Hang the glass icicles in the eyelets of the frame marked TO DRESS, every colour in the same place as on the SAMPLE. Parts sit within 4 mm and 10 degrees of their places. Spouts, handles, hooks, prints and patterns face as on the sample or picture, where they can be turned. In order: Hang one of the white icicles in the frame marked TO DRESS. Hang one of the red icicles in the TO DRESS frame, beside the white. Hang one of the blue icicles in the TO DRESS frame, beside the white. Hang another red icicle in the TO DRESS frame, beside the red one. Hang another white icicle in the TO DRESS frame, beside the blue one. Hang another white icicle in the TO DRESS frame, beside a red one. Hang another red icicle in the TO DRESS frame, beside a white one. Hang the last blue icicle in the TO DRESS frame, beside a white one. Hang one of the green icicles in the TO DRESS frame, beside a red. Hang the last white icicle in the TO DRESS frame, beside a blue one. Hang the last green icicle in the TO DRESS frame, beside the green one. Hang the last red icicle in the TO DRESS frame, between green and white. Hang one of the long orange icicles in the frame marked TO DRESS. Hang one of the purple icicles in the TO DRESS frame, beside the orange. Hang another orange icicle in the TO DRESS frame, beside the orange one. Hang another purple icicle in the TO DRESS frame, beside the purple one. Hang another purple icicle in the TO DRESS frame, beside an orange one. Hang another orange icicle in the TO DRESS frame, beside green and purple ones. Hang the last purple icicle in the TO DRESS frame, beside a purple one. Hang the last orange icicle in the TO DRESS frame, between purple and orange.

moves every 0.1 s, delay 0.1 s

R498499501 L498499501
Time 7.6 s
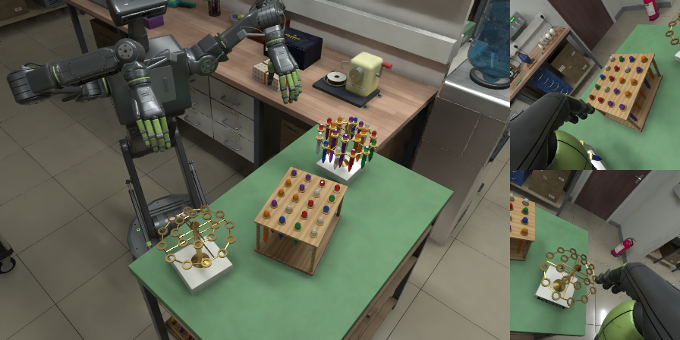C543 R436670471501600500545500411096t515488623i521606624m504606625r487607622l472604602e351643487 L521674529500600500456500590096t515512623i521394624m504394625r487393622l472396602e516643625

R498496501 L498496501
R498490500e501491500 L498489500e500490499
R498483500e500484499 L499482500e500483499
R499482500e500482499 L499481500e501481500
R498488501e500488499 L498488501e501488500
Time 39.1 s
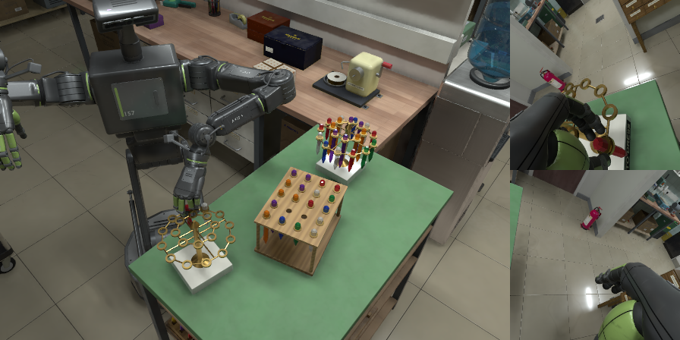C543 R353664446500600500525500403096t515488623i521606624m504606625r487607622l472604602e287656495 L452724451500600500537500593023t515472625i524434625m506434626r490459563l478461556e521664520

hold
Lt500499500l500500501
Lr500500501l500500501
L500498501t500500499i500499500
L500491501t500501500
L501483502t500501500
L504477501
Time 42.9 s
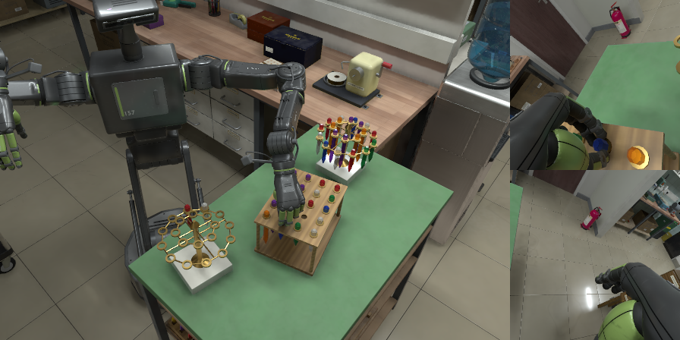C543 R353663446500600500525500403096t515488623i521606624m504606625r487607622l472604602e287656495 L522726440500600500479500598011t515468625i524442626m506443626r490460566l479461559e532668539

Lt501492498i499500499r500500497
L500499501m500502499l500500497
Lt500495498i500502499r500500497l500500498
L500495501i500503499l500499498
L500487501r499499498
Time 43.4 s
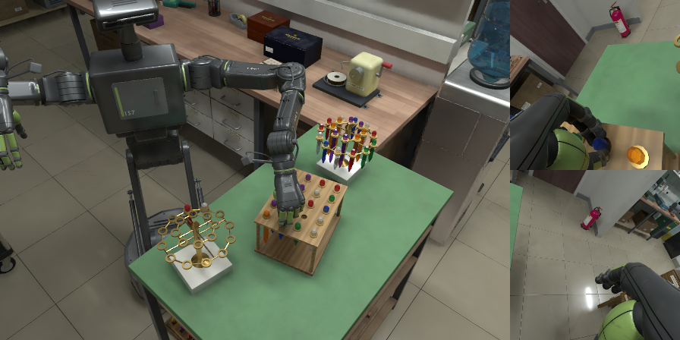C543 R353663446500600500525500403096t515488623i521606624m504606625r487607622l472604602e287656495 L522726440500600500479500598010t515467625i524441626m506442626r491460563l479461556e532668539

L500473501
L499458502
L497449502t500494498m500503498r500500499
L494449502l501500499e495480497
L487457502i499503499r500500498
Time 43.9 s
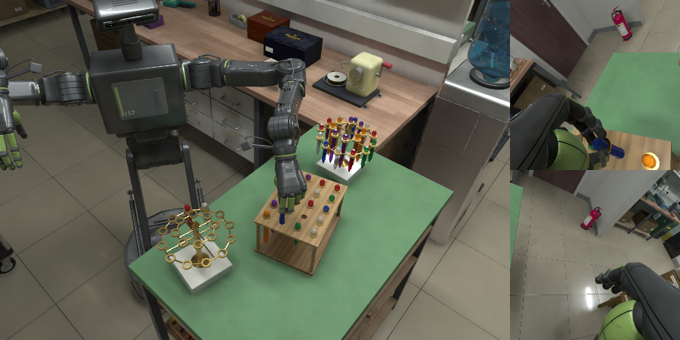C543 R353663446500600500525500403096t515488623i521606624m504606625r487607622l472604602e287656495 L522710440500600500479500598010t515467624i524441625m506442626r490459561l478459555e531664540

L478469504t501494499m500504499
L467482505r500499499l500500499
L457492507
L450497508500499500500
L446499508e491487487
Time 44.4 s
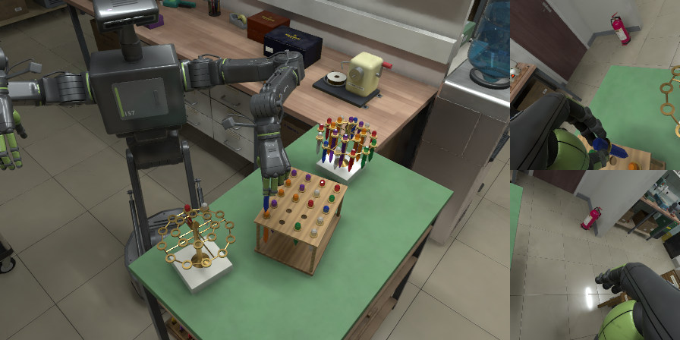C543 R353663446500600500525500403096t515488623i521606624m504606625r487607622l472604602e287656495 L508696442500600500479500598010t515467624i524441625m507442626r490458559l478459554e529657538

L446501508e490487485
L451503507501499500500
L460507506
L470512505
L482512504
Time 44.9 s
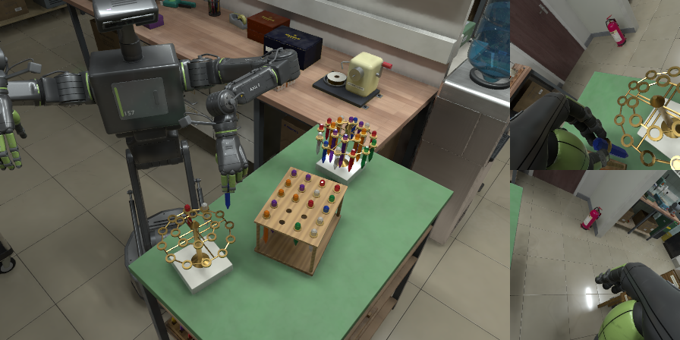C543 R353664446500600500525500403096t515488623i521606624m504606625r487607622l472604602e287656495 L481698445501600500477500597010t515467624i524441625m507442626r490458559l478459553e524652530

L491509503
L497505502
hold
hold
hold
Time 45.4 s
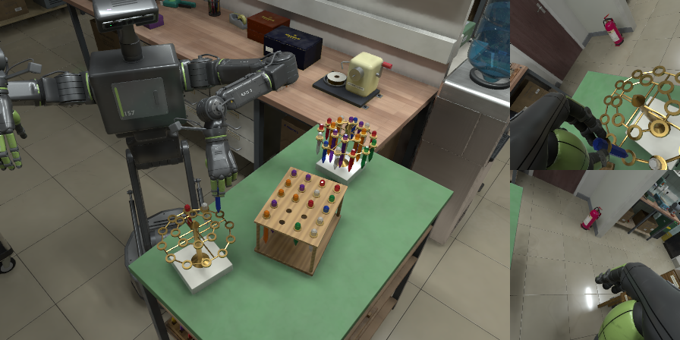C543 R353664446500600500525500403096t515488623i521606624m504606625r487607622l472604602e287656495 L475702446500600500477500597010t515467624i524441625m507442626r490458559l478459553e523653527

L501499501
L502500501
L502501502
L502502502
L502503502
L502503501
L501506501
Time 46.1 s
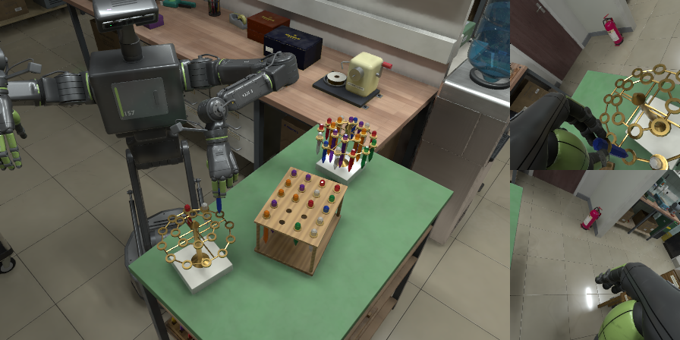C543 R353664446500600500525500403096t515488623i521606624m504606625r487607622l472604602e287656495 L476703446500600500477500597010t515467624i524441625m507442626r490458559l478459553e523654528

L500509501
L500514502
L500518502e501505499
L500524502e501507498
L500528502e501511496
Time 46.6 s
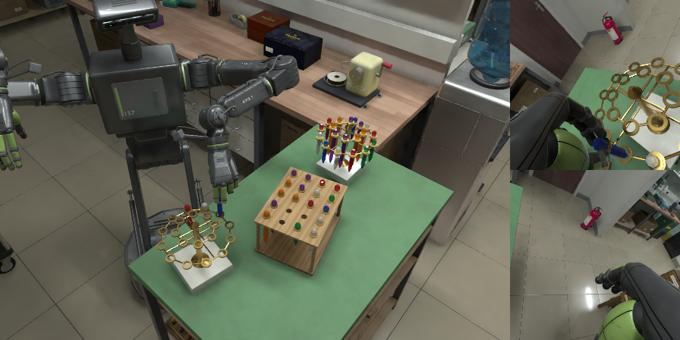C543 R353664446500600500525500403096t515488623i521606624m504606625r487607622l472604602e287656495 L476710447500600500477500597010t515467624i524441625m507442626r490458559l478459553e524656527

L500527502e501511496
L500523502
L499515502
L500508502t500495499i500502500m500503499
L500503501t500498500i500501500m500501500
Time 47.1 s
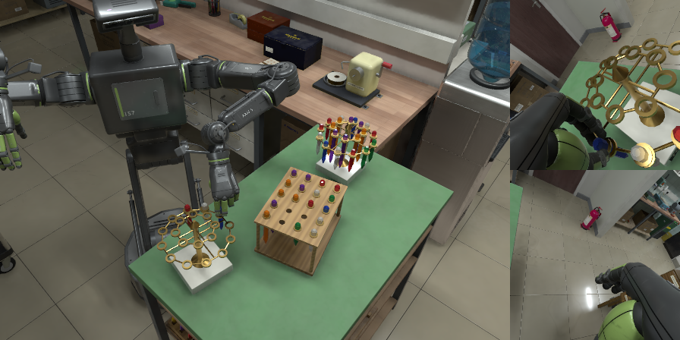C543 R353664446500600500525500403096t515488623i521606624m504606625r487607622l472604602e287656495 L476723447500600500477500597010t515467624i524441625m507442626r490458559l478459553e524661526

Lt500501500i500499500m500499500
Lt500503500i500497500m500497500
Lt500505500i500494500m500494500
Lt500505500i500494500m500491500r500501503l500501502
Lt500502500r500502503l500501504
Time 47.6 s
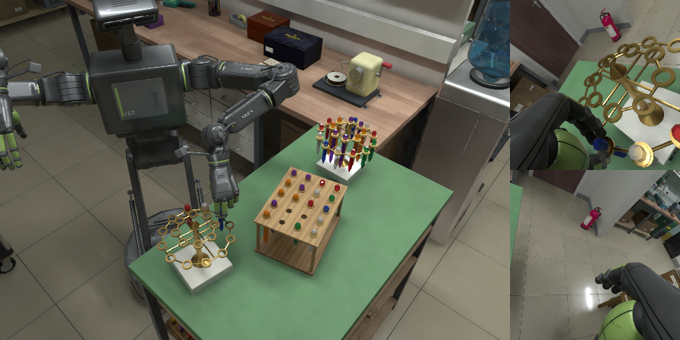C543 R353663446500600500525500403096t515488623i521606624m504606625r487607622l472604602e287656495 L476724447500600500478500597016t515470625i524438626m507440626r490458559l478459553e524662526

Lm500497500r500502504
Lr500501503l501501504
Ll501500502
Lr500500502
Ll500500501
hold
L500497501r500500501
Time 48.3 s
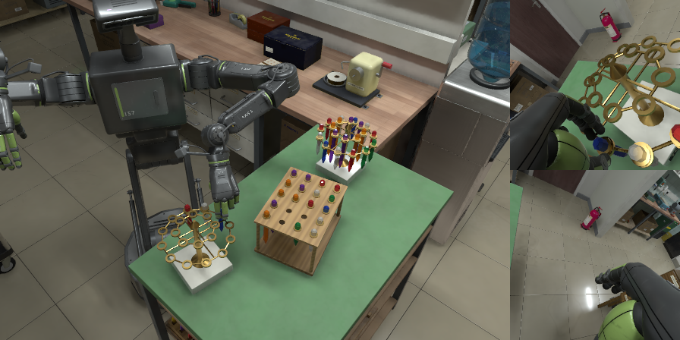C543 R353664446500600500525500403096t515488623i521606624m504606625r487607622l472604602e287656495 L476724447500600500478500597023t515472625i524434626m507434626r490460565l479461559e524662526

L500491501
L501484502
L504479503
L510477503500499500500
L521484504500498500500
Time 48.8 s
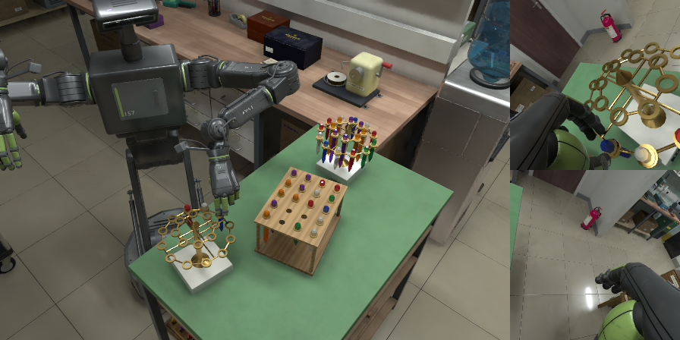C543 R353664446500600500525500403096t515488623i521606624m504606625r487607622l472604602e287656495 L477719447500600500478500597023t515472625i524434626m507434626r490460566l479461560e525660527

L533492505500498500500e510502520
L544498507500497500500e512505525
L551499508499496500500e513508529
L554499509499496500500e511509528
L554499509500497500500
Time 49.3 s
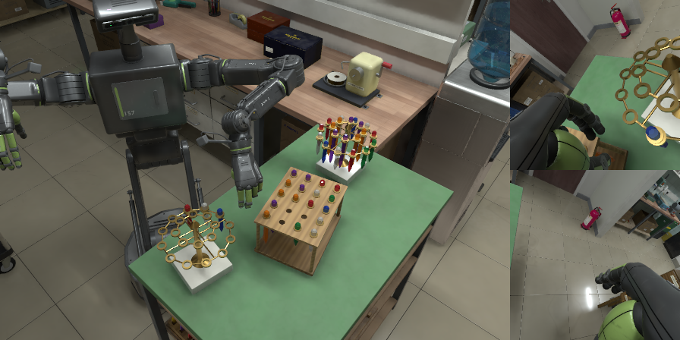C543 R353663446500600500525500403096t515488623i521606624m504606625r487607622l472604602e287656495 L496715449500600500473500596023t515472625i524434626m507434626r490460566l479461560e530661539

L553499509500496500500
L553500508500496500500
L553502508500496500500
L552503508500496500500
L547506507500497500500e502504511
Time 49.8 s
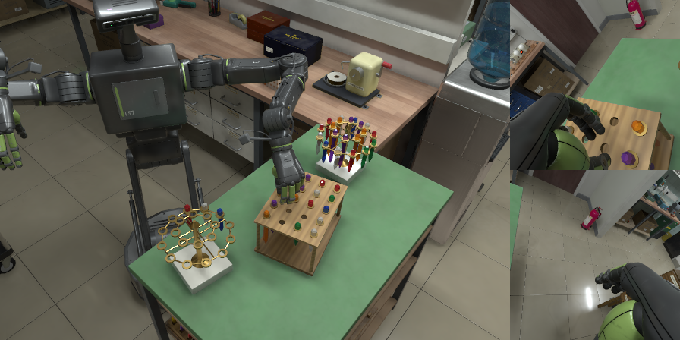C543 R353663446500600500525500403096t515488623i521606624m504606625r487607622l472604602e287656495 L525715453500600500466500594023t515472625i524434626m507434626r490460566l479461560e535667552

L539508506499497500500e501502507
L528507505
L516505504500499499500
L507501502500499499500
hold
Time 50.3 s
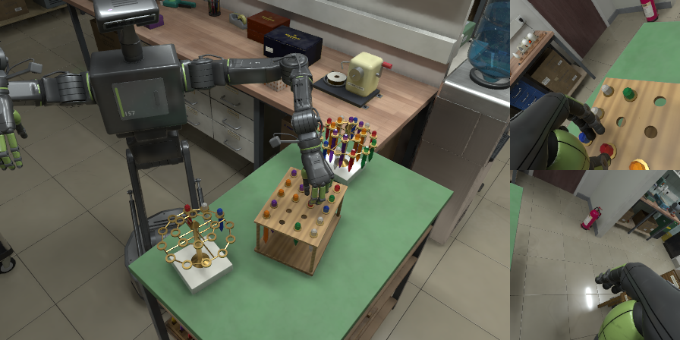C543 R353663446500600500525500403096t515488623i521606624m504606625r487607622l472604602e288656494 L544719456500600500462500592023t515472625i524434626m507434626r490460566l479461560e535669555

hold
hold
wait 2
L497498500
hold
hold
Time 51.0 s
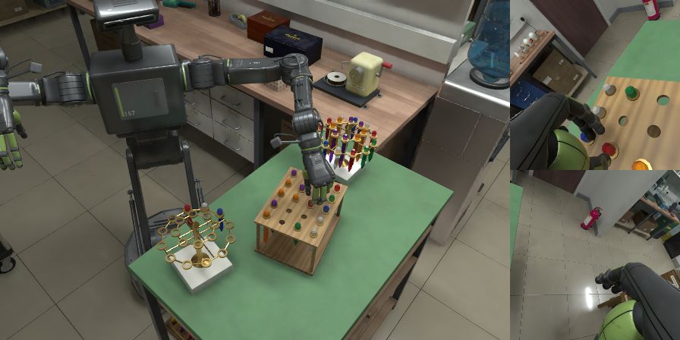C543 R353663446500600500525500403096t515488623i521606624m504606625r487607622l472604602e288656494 L544719456500600500461500592023t515472625i524434626m507434626r490460566l479461560e535669555

hold
L500503502
L501507502
L501511502
L501511501t500494500i500506500m500506500
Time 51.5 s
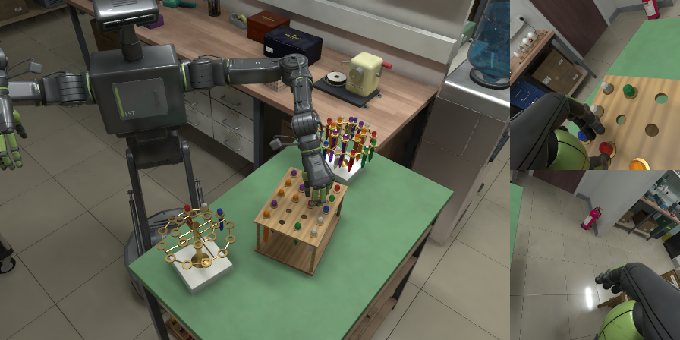C543 R353663446500600500525500403096t515488623i521606624m504606625r487607622l472604602e288656494 L544721456500600500461500592023t515472625i524434626m507434626r490460566l479461560e535669555

L500510501
L499506501t500494500i500506500m500506500
L499502501t500494499i500507499m500507499
Lt500499499i500506499m500506499
Lt500497499i499502499m500502499
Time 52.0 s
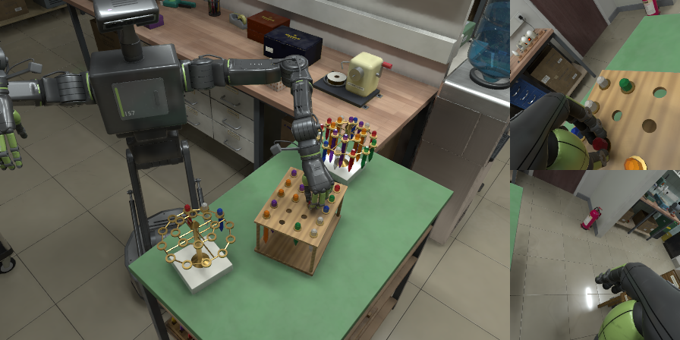C543 R353663446500600500525500403096t515488623i521606624m504606625r487607622l472604602e288656494 L544725456500600500461500592011t515467625i524441626m507441626r490460566l479461560e536670555

Lt500491497i499502499m499502498r500499498l500500498
Lr500500497l501500497
hold
L499498501t501493499r500500497l501499497
L499491501
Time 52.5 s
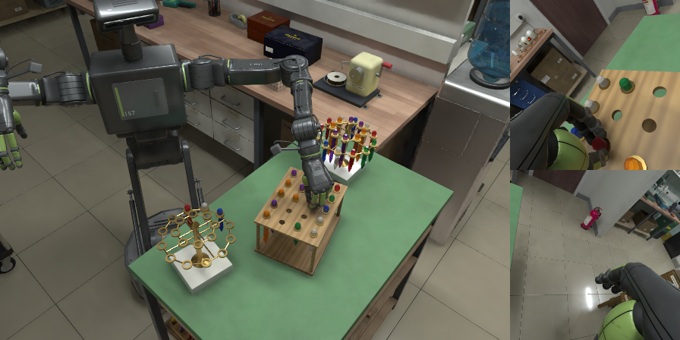C543 R353663446500600500525500403096t515488623i521606624m504606625r487607622l472604602e288656494 L544726456500600500461500592010t515466624i524441625m506441625r490460563l479461557e536670555

L499481501
L499466501r500499498l500499498
L499454501
L496448501500501500500e498486496
L491449500500502500500e497483494
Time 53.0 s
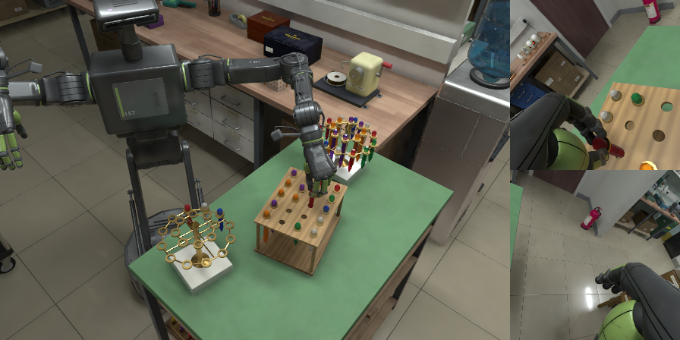C543 R353663446500600500525500403096t515488623i521606624m504606625r487607622l472604602e288656494 L544710456500600500461500592010t515466625i524441626m506441625r490459560l479459554e535668556

L482458499500503500500i499504499r499499499
L473468498500504500500
L462481496500506500500
L454491494500508500500
L449496494501509500500e496491488
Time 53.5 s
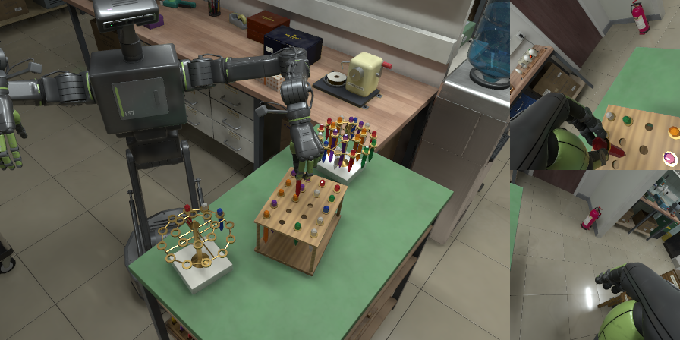C543 R353663446500600500525500403096t515488623i521606624m504606625r487607622l472604602e287656495 L530693454500600499469501595010t515466625i524441626m506441625r490458559l479459554e534661553

L447498494501509500500e495490486
L445499493500509500500e494489484
L445499493500509500500
L446498494500509500500
L446499494500510501500
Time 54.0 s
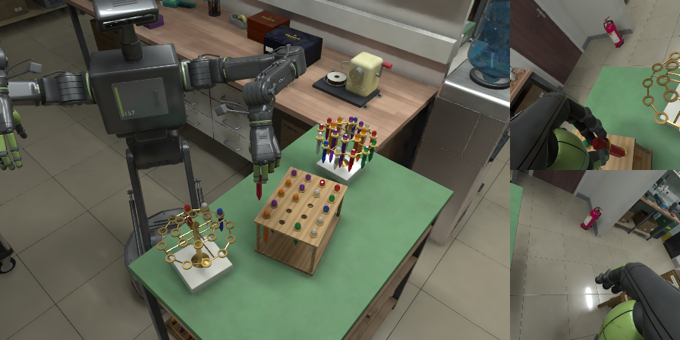C543 R353663446500600500525500403096t515488623i521606624m504606625r487607622l472604602e287656494 L502693450501600500486500599010t515466625i524441626m506441625r490458559l479459554e531656545

L446499494500510501500
L446499494500509500500e486488474
L446499494499509500500e483486473
L446498494499509500500e482489472
L446498494500509500500e479490470
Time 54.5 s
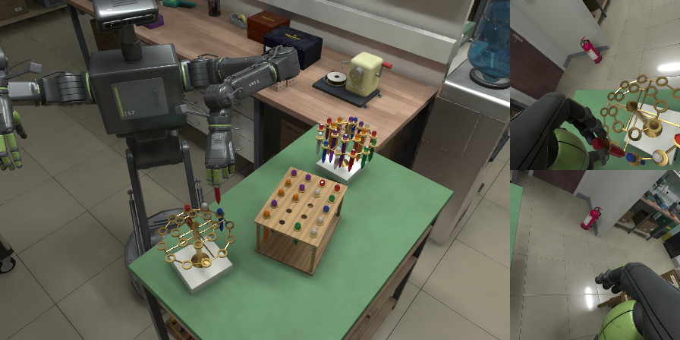C543 R353664446500600500525500403096t515488623i521606624m504606625r487607622l472604602e287656495 L472693447500600500503500600010t515466625i524441626m506441625r490458559l479459554e524651532

L447500493500509500500e477490470
L452503494500508501500e478494473
L459507496500507501500e481499476
L469514497500506501500e484502480
L478518498499504500500
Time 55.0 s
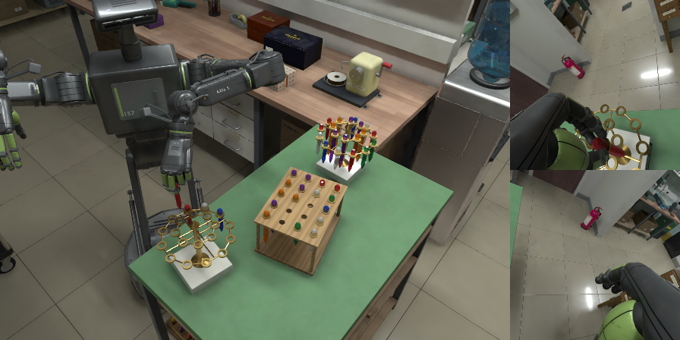C543 R352664446500600500525500403096t515488623i521606624m504606625r487607622l472604602e287656495 L446695444500600501519500598010t515466625i524441626m506441625r490458559l479459554e512647517

L488516500499502500500
L496510501
L500504501t500494498m500502500
hold
hold
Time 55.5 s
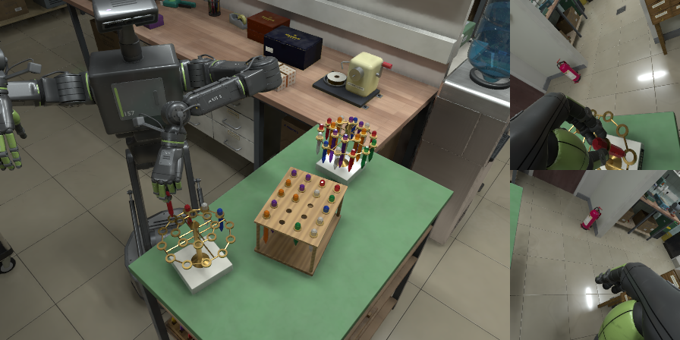C543 R353664446500600500525500403096t515488623i521606624m504606625r487607622l472604602e287656495 L441702443500600500521500598010t515466625i524441626m506440626r490458559l479459554e509648512

hold
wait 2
L502499502
L503499502
hold
hold
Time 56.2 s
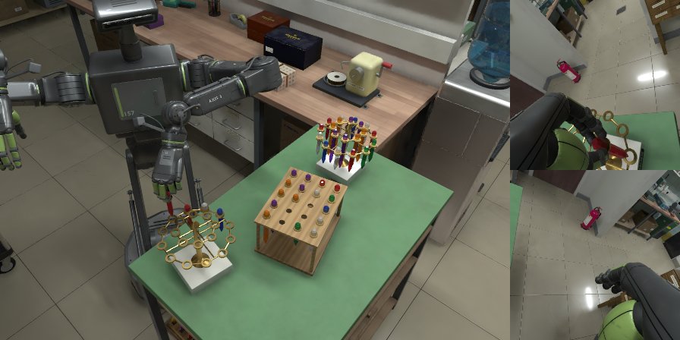C543 R353664446500600500525500403096t515488623i521606624m504606625r487607622l472604602e287656495 L441702443500600500521500598010t515466624i524441626m506440626r490458559l479459554e510649512

hold
L500501502
L499503501
L500505501
L500505501
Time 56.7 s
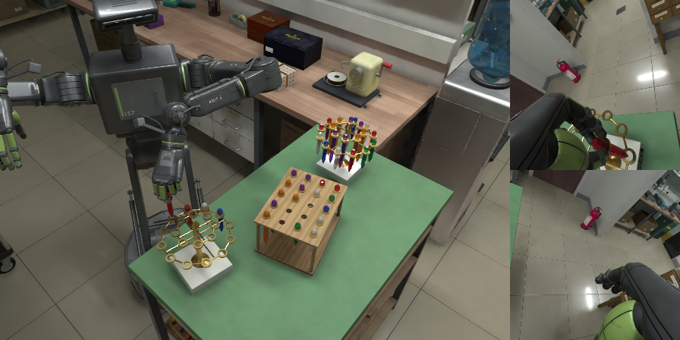C543 R353664446500600500525500403096t515488623i521606624m504606625r487607622l472604602e287656495 L441703443500600500521500598010t515466624i524441626m506440626r490458559l479459554e510649512

L501506502
L501508502
L501513502
L501518502
L501524502
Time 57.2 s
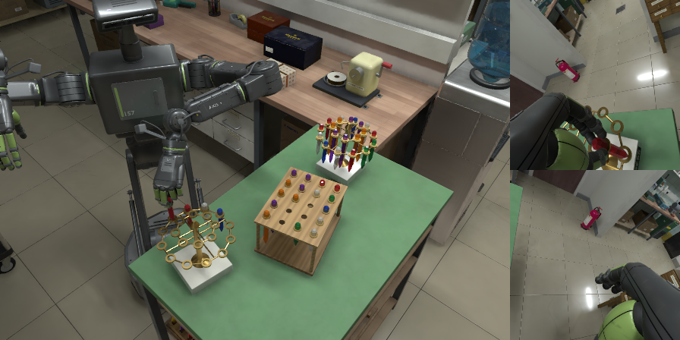C543 R353664446500600500525500403096t515488623i521606624m504606625r487607622l472604602e287656495 L441709443500600500521500598010t515466624i524441626m506440626r490458559l479459554e510651511

L500528502e500511495
L500527503
L500521503
L501515502
L501509502t500496499
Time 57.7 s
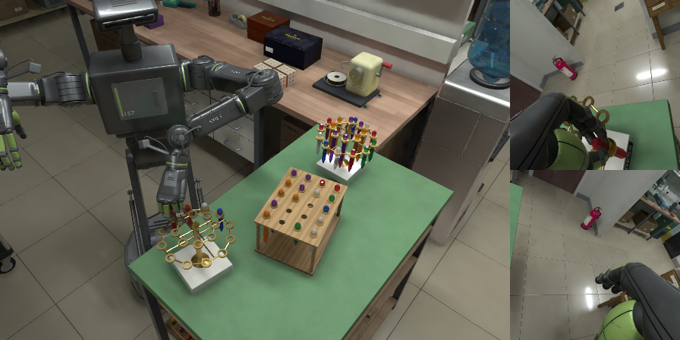C543 R353664446500600500525500403096t515488623i521606624m504606625r487607622l472604602e287656495 L441722444500600500521500598010t515466624i524441626m506440626r490458559l479459554e510657509

Lt500499500i500501500m500501500
Lt500501500i500499500m500499500
L501499501t500503500i500496500m500496500
Lt500505500i500494500m500494500
Lt500506500i500494500m500494500r500500502l500501502
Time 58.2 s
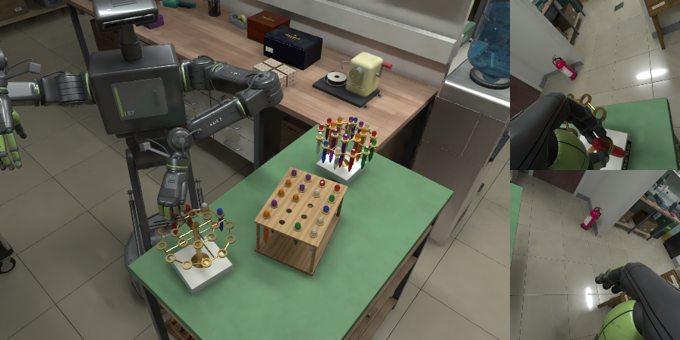C543 R353664446500600500525500403096t515488623i521606624m504606625r487607622l472604602e287656495 L441724444500600500521500598015t515468625i524439626m506438626r490458559l479459554e510659509

Lt500503500r500499503l500502503
Lm500499499r500500504
Lr500500502l501501503
Li500501500r500500502
Lr500500502
Ll500500502
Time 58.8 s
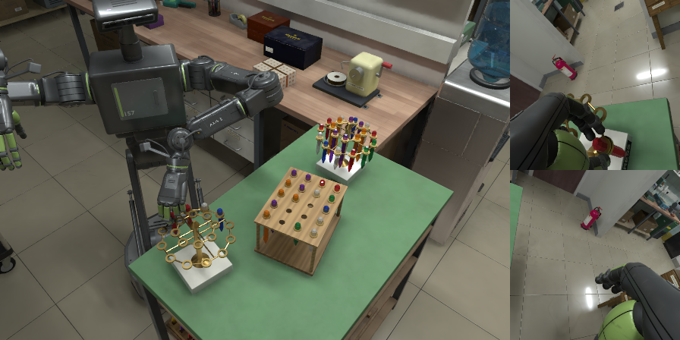C543 R353664446500600500525500403096t515488623i521606624m504606625r487607622l472604602e287656495 L441724444500600500521500598023t514472625i524435626m506434625r490458564l479461558e510659509

Lr500501501
L500498502i500499499r500501501
L500492502
L501484501i500499500r500501501
L506474500
L513468500500499500500
L524474499500496500500e509490514
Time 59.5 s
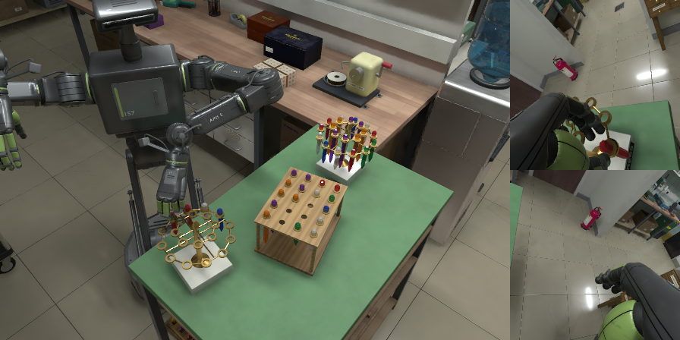C543 R352664446500600500525500403096t515488623i521606624m504606625r487607622l472604602e287656495 L441718444500600500521500598023t514472625i524434625m506434625r490460566l478461560e511656510

L535483497500494500500e513495517
L546492495500493500500e517501520
L552498494500493501500e518506521
L554499494500492500500e517507521
L554499494500492500500e514506519
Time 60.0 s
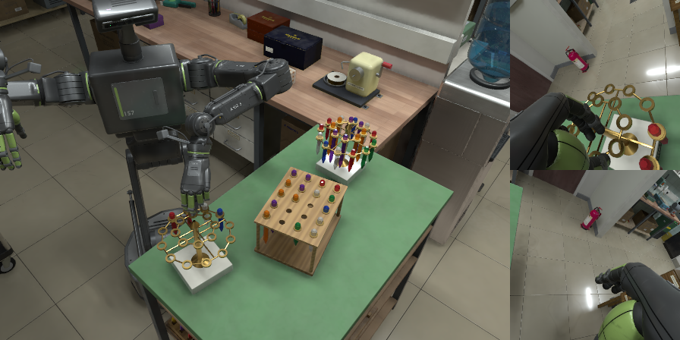C543 R353664446500600500525500403096t515488623i521606624m504606625r487607622l472604602e287656495 L461710441500600500511500599023t514472625i524434626m506434625r490460566l478461560e519655520

L553498494500492500500
L553499494500492500500
L553500494500491500500
L553499494500491500500
L554499494500492500500e505504508
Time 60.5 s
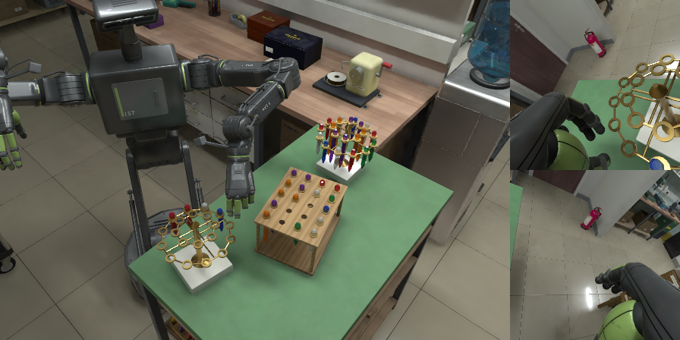C543 R353663446500600500525500403096t515488623i521606624m504606625r487607622l472604602e287656495 L490710436499600500495500600023t514472625i524434626m506434625r490460566l478461560e526659529

L554499494499492499500
L552498494499492499500
L552499494500492500500
L553503493500492500500
L552508493500492499500e497504493
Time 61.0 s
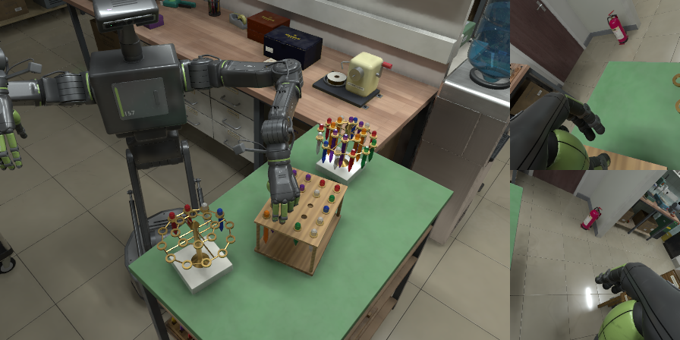C543 R353663446500600500525500403096t515488623i521606624m504606625r487607622l472604602e287656495 L519711432499600500480500598023t514472625i524434626m506434625r490460566l478461560e528662532

L546513494499493499500
L539516496499493500500
L527514498500495500500
L516509499500497499500
L507504499
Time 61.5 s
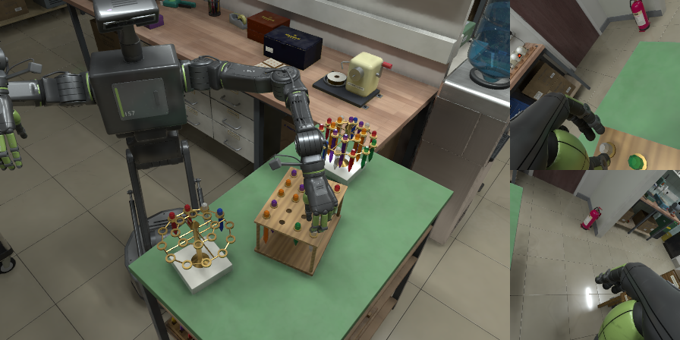C543 R353663446500600500525500403096t515488623i521606624m504606625r487607622l472604602e287656495 L542718429499600501468499595023t514472625i524434626m506434625r490460566l478461560e527666528

hold
hold
hold
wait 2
L498499501
hold
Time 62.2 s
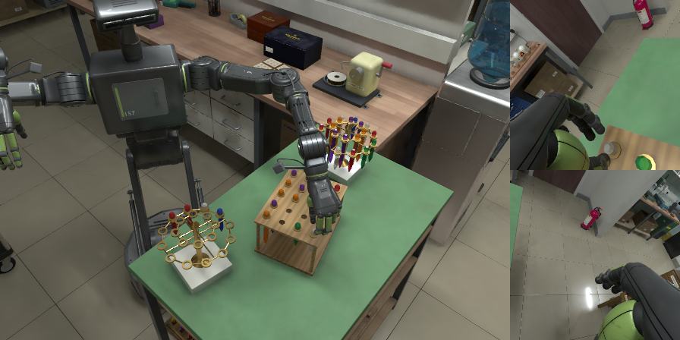C543 R353663446500600500525500403096t515488623i521606624m504606625r487607622l472604602e287656495 L544719428500600500467500594023t514472625i524434626m506434625r490460566l478461560e526667527

hold
hold
L499502502
L498506502
L498511501
L499512501t501494500i500506500m500505500
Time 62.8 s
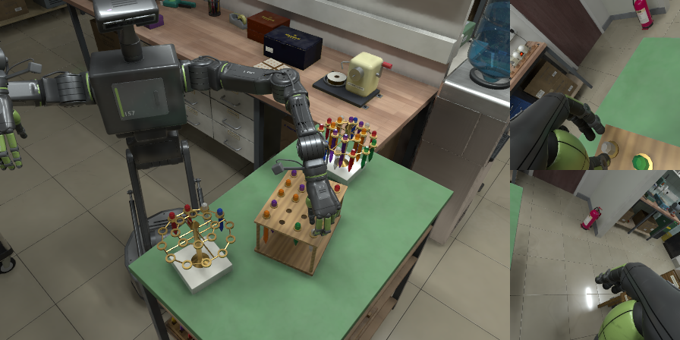C543 R353663446500600500525500403096t515488623i521606624m504606625r487607622l472604602e287656495 L544721428500600500467500594023t514472625i524434626m506434625r490460566l478461560e527668527

L500509501
L500506501t500494500i500506500
Lt500494500i500506500m500505500
Lt500495500i500506500m500505500
Lt500498499i499502499m500501500
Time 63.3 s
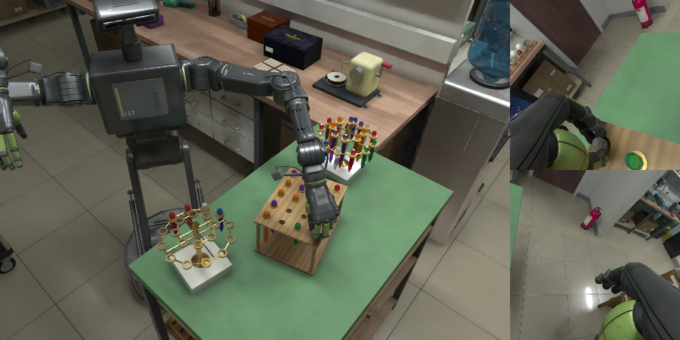C543 R353663446500600500525500403096t515488623i521606624m504606625r487607622l472604602e287656495 L544726428500600500467500594012t515466625i524440626m506439625r490460566l478461560e527670527

Lt501493497i499503498m500501498r500500499l501499499
Lt501492497r500500497l501500497
Lt501491498i499504499m500503499
Lt501493498i499505499r500500497l500500497
L499492502m500504499r500500497l500500498
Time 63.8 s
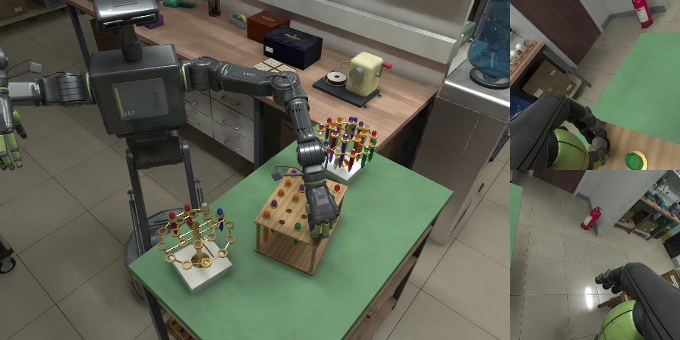C543 R353663446500600500525500403096t515488623i521606624m504606625r487607622l472604602e287656495 L544726428500600500467500594010t515465624i524441626m506439625r490460564l479461557e527670527

L499483502
L499469501r500499498l500499498
L499457501e496482499
L497451502
L494452502r500499498
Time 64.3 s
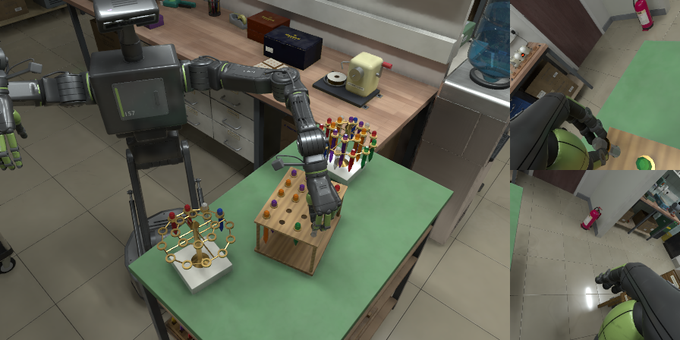C543 R353663446500600500525500403096t515488623i521606624m504606625r487607622l472604602e287656495 L544714428500600500467500594010t515466624i524441626m506440625r490459560l478460554e526665528

L487461503500501500500
L480471504
L471484505500501500500
L462492505e500491506
L454497506500502500500e500492506
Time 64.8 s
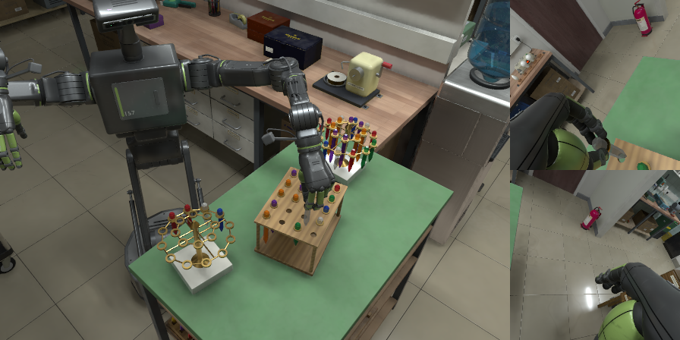C543 R353664446500600500525500403096t515488623i521606624m504606625r487607622l472604602e287656495 L535696430500600500468500595010t515466624i524441626m506440625r490458559l478460554e525658529

L449498507e499493503
L447499507500502501500e497493499
L448500507501502501500e495492496
L449499507501502500500e494492494
L450499507500502500500e493492492
